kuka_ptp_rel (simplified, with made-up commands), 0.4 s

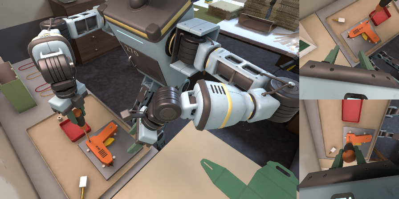R joints 118 -7 -85 65 -89 95 -36, 505 102 223, 0 1 -100, -95 -33 0, 33. L joints 120 84 -94 131 -91 61 2, 427 303 203, 36 -35 -87, -71 -71 -1, 60. Torso joints 423. Base. Camera 606 555 712, -50 -49 -71, -70 71 1

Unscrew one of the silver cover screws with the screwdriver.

R: PTP_REL {A1 -0.08, A2 -0.05, A3 0.15, A4 0.30, A5 -0.30, A6 0.29, A7 -50.62}
R: GRIP(0.8)
